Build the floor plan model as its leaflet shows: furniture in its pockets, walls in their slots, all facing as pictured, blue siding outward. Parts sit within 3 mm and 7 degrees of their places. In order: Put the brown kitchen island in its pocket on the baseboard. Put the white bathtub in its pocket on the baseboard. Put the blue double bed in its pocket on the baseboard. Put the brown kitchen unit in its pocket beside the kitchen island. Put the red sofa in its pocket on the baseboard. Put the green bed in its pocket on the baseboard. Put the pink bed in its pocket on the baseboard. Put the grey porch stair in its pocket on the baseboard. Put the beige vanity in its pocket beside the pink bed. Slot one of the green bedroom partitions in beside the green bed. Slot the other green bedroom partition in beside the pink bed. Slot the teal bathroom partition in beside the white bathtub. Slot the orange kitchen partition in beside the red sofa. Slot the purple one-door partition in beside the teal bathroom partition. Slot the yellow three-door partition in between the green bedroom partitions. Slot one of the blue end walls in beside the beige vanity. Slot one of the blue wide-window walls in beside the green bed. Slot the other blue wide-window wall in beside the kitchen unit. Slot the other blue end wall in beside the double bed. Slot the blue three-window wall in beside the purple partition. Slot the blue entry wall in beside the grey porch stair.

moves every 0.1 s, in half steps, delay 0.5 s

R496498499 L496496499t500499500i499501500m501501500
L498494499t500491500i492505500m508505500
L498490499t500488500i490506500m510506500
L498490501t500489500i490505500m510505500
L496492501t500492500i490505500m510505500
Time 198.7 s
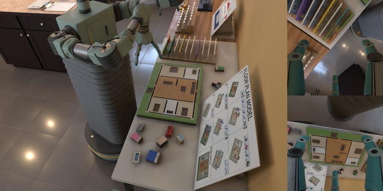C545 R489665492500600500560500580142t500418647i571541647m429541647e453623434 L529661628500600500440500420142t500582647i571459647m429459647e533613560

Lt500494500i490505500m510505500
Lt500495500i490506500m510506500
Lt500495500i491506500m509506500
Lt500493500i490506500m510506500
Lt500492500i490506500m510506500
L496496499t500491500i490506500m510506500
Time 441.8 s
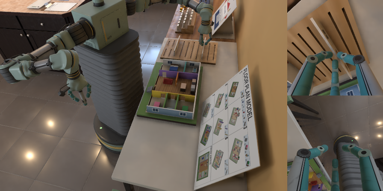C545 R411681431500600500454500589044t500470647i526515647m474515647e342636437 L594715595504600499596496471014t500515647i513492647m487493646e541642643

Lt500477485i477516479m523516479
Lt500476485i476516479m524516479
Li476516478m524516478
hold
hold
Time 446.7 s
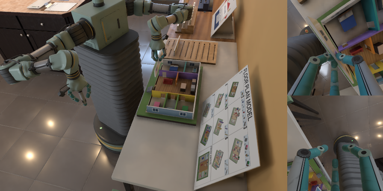C545 R411681431500600500454500589044t500470647i526515647m474515647e342636437 L508698529504600501597496474001t500510645i505494643m495494643e553646580

L501540502
L499522498
L497508497
L497504497
L498506501498500501500
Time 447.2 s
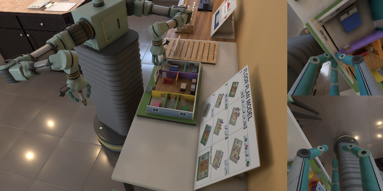C545 R411681431500600500454500589044t500470647i526515647m474515647e342636437 L508708529502600502596498473001t500510645i505494643m495494643e552652582

L500510506496500501500
L502512508494500502500t500482489i481513485m519513485
Lt500494497i493505496m507505496
Lt500501500i501500500m499500500
Lt500502500i502499500m498499500
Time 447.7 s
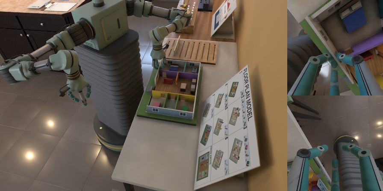C545 R411681431500600500454500589044t500470647i526515647m474515647e342636437 L508714529502600502596498473001t500510645i505494643m495494643e551656581

Lt500503500i503498500m498498500
Lt500503500i503498500m497498500
Lt500508500i509496501m492497501
Lt500507501i510497502m491497502
Lm492497502
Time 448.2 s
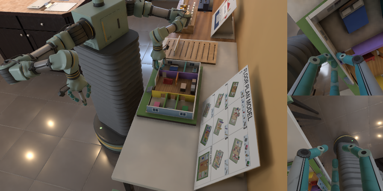C545 R411681431500600500454500589044t500470647i526515647m474515647e342636437 L508716529502600500596498473003t500512646i506494644m494494644e551658584

Lt500502501i505499502m495498502
Lt500501500i503499501m497499501
Lt500501500
hold
Lm499500500
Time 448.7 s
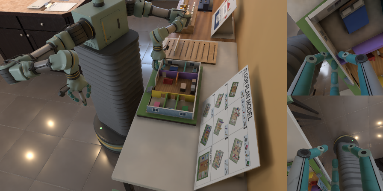C545 R411681431500600500454500589044t500470647i526515647m474515647e342636437 L508716529502600500596498473016t500518646i512491644m488491644e551658584

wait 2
L499488502
L499474504
L499448504
L506430513t500497500i498501500m502501500
L529432539t500494498i493504497m507504497
L554448574t500498500i498501500m502501500
L574472605t500493497i492505496m508505496
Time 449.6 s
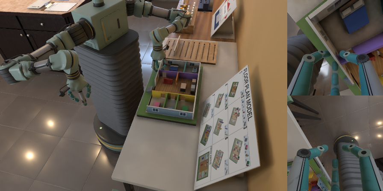C545 R411681431500600500454500589044t500470647i526515647m474515647e342636437 L508716529502600500596498473029t500522647i519489646m481489646e551658584

L580486620499502498500t500501501i502499502m498499502
L581496628t500496498i495503498m505503498
L577498629t500504502i504498503m496498503
L571498631499502498500m497498501
L565498633i504498502
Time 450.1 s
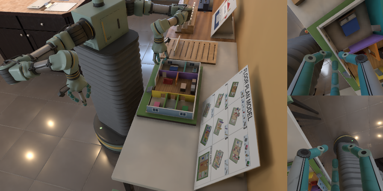C545 R411682431500600500454499589044t500470647i526515647m474515647e342636437 L512704534502600500596498473020t500518646i515491645m485491645e554650590

L560498636
L557500639
L553500641501502498500
L547500640
L538506633
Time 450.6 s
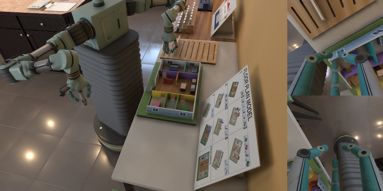C545 R411681431500600500454500589044t500470647i526515647m474515647e342636437 L529702561502600499596497472019t500518646i515491646m485491646e549644628

L530516618499500498500
L518534580
L509544543
L502538512
L501520502
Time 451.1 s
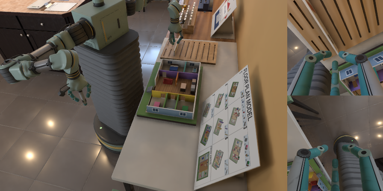C545 R411681431500600500454500589044t500470647i526515647m474515647e343636437 L541703590503600499596496471023t500520647i517490647m483490646e529638660

hold
hold
hold
hold
hold
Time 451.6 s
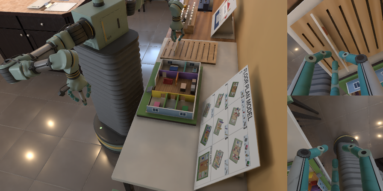C545 R411681431500600500454500589044t500470647i526515647m474515647e343636437 L546710606504600498596496471023t500520647i517490647m483490646e517635670

hold
hold
L498498501
L498498499
hold
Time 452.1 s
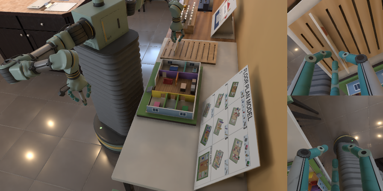C545 R411681431500600500454500589044t500470647i526515647m474515647e343636437 L546710606504600499596496471023t500520647i517490647m483490646e517635670

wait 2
L498508501
L498520501t500495500i496502500m503502500
L498530501i495503500m504502500
L498532501t500495500m504502500
L498528501t500495500i495503500m504502500
L498522501m504502500
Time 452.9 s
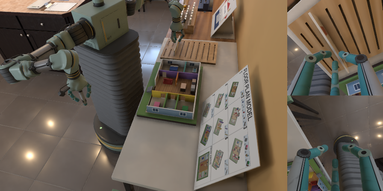C545 R411681431500600500454500589044t500470647i526515647m474515647e343636437 L546710606504600499596496471023t500520647i517490647m483490646e517635670

L498512501t500496498i495503497m504503498
Lt500488493i485510490m514509491
Lt500482489i479514484m520512485
Lt500481488i481514485m519512486
Lt500476484i478517480m521515482
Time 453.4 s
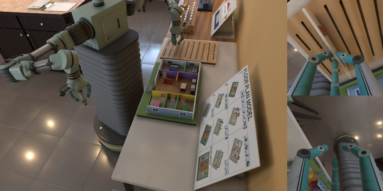C545 R411681431500600500454500589044t500470647i526515647m474515647e343636437 L546717606504600499596496471012t500513647i511493647m487492646e519636669

Li475517477m523515479
Lt500475484m524516479
Li475517477
hold
Lt500476484
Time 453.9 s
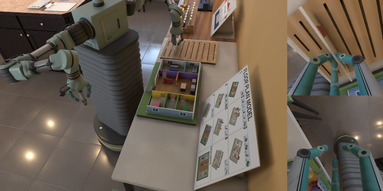C545 R411681431500600500454500589044t500470647i526515647m474515647e343636437 L546718606504600499596496471002t500511646i505495644m494495643e519636669

hold
L498496501
L498484501
L498468501
L499446502
L496428499
L488410481
L478402455
L466416416
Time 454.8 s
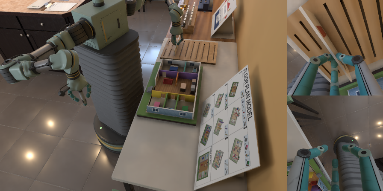C545 R411681431500600500454500589044t500470647i526515647m474515647e343636437 L546718606504600499596496471001t500510645i505495644m494494643e519636669

L455438386
Re502498499 L446464364501500502500e615520383
L441480355e620518359
L439490354e614516340
L439496355e600518321
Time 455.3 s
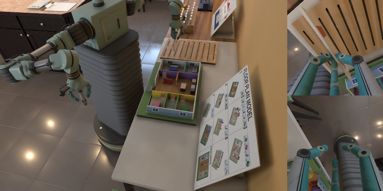C545 R411681431500600500454500589044t500470647i526515647m474515647e343636437 L544702603504600498596495471001t500510645i505495644m494494643e518634669

L437498356499498502500
L439496355
L439496354
L439498354
L439498355
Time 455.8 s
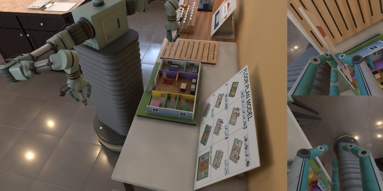C545 R411681431500600500454500589044t500470647i526515647m474515647e343636437 L534694575504600499596496471001t500510645i505495644m494494643e540638645

L439498355498498501500
L440496357
L440498357
L442498357
L441498355
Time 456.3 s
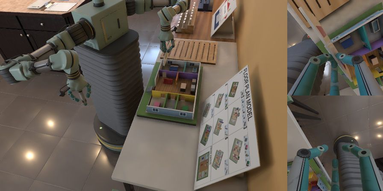C545 R411681431500600500454500589044t500470647i526515647m474515647e343637437 L522694546503600499596497472001t500510645i505495644m494494643e554642604

L441498355498500501500
L440498357
L442502363498498501500
L446506372
L458514398
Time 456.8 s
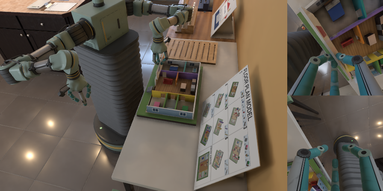C545 R411682431500600500454500589044t500470647i526515647m474515647e342637437 L508694511503600499596497473001t500510645i505495644m494494643e550643567

L472518427
L484514461
L495508485
hold
L501498504
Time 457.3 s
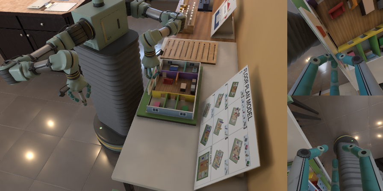C545 R411682431500600500454500589044t500470647i526515647m474515647e343637437 L496695480502600499597498474001t500510645i505495644m494494643e534642539

hold
hold
hold
hold
hold
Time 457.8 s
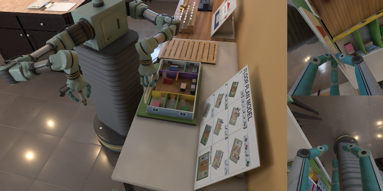C545 R411681431500600500454500589044t500470647i526515647m474515647e343636437 L492698470502600499597497474001t500510645i505495644m494494643e527643531

L500496506
hold
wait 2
L501500504499502502500
L501508504
L501528504
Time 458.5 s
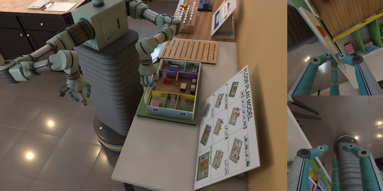C545 R411681431500600500454500589044t500470647i526515647m474515647e343637437 L492698470502600498597497474001t500510645i505495644m494494643e527643531

L501548504e494542502
L501562502e493550504
L501564502e490552503
L501554502498500501500
L502540506
L502520508
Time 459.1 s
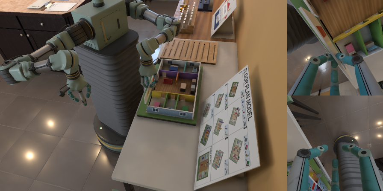C545 R411681431500600500454500589044t500470647i526515647m474515647e343637437 L492701470501600498596498473001t500510645i505495644m494494643e528645532

L501508510
L500502508
L499504504502500499500
L501510502504500499500
L498512501506500498500t500481489i480514484m519513485
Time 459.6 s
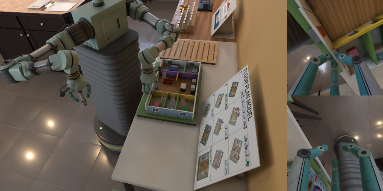C545 R411682431500600500454500589044t500470647i526515647m474515647e343636437 L492713470501600497596499473001t500510645i505495644m494494643e527654533

L498508501t500493497i493505496m507505496
Lt500501500i501500500m499500500
Lt500502500i502499500m498499500
Lt500503499i502499499m497499499
Lt500503499i503498499m497498499
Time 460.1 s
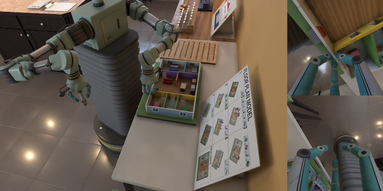C545 R411682431500600500454500589044t500470647i526515647m474515647e342636437 L492715471501600498596499473001t500510645i505495644m494494643e527656533

Lt500508500i510495501m492497501
Lt500508501i511496502m491496503
Lm492497503
Lt500502501i505499502
Lm497499501
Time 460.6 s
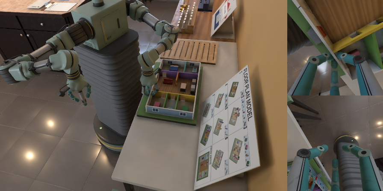C545 R411681431500600500454500589044t500470647i526515647m474515647e343636437 L492716471502600500596498473007t500514646i507493644m492493643e526656532

hold
Li501500500
hold
hold
L501488504t500503500i503498500m497499500
L501472504
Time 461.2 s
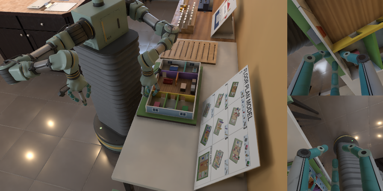C545 R411681431500600500454500589044t500470647i526515647m474515647e343636437 L492716471502600500596498473028t500522647i519489647m481489646e526656532

L503444510500496500500
L506422519500492500500t500504500i503498500m497498500
L518408551500488500500t500505500i504498500m495497500
L530408585500484500500
L545430620500482500500
L553452639501480502500
L558472650501478502500e575504622
L559478651501476502500
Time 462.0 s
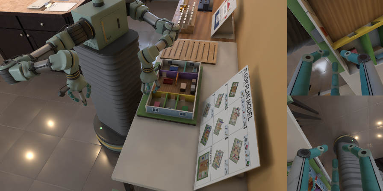C545 R411682431500600500454500589044t500470647i526515647m474515647e343636437 L493709472502600500597498475035t500526647i522487647m478488646e527651533

L557480652501476502500
L556482650502476501500
L556480650502476501500
L557480652502476501500
L559480651502476499500
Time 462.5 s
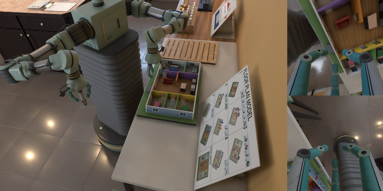C545 R411681431500600500454500589044t500470647i526515647m474515647e343636437 L502695495501600499599499488044t500530647i526485647m474485646e543644551

L557480652502474499500
L558480650502474499500
L556480650501476502500
L556480650501476502500
L556480650501478502500
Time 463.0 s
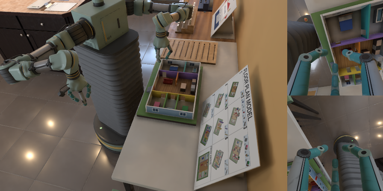C545 R411681431500600500454500589044t500470647i526515647m474515647e342636437 L514691527501600499600499506044t500530647i526485647m474485646e553644584

L556478650502478499500
L558478648502480499500
L556480644502480499500
L552482635500482500500
L543484612500486500500
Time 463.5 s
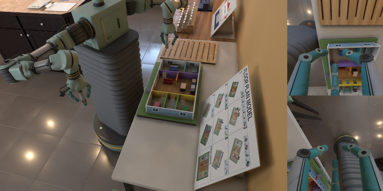C545 R411681431500600500454500589044t500470647i526515647m474515647e342636437 L527687559500600500597500524044t500530647i526485647m474485646e550641624

L530486585500490500500
L517492549
L507496523
hold
hold
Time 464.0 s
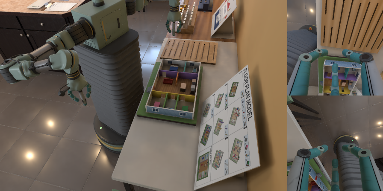C545 R411681431500600500454500589044t500470647i526515647m474515647e342636437 L538683587500600500593500538044t500530647i526485647m474485646e530635659

hold
hold
hold
L498498499
hold
